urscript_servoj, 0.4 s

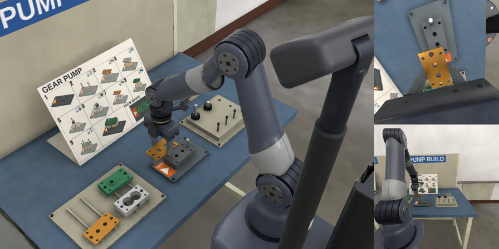R joints -6 33 95 0 52 -87, 475 43 108, 0 0 -100, -100 -4 0, 56. Torso joints 535. Base. Camera -222 700 1081, 49 -55 -67, -74 -68 2
servoj([-0.0991, 0.5697, 1.6661, 0.0066, 0.9067, -1.5160])
rq_move(126)
set_torso([0.535])
set_base([0.000, 0.000, 0.0000])

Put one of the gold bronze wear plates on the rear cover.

servoj([0.0584, 0.5570, 1.7314, 0.0059, 0.8557, -1.6650])
rq_move(149)
set_base([0.000, 0.000, -0.0002])
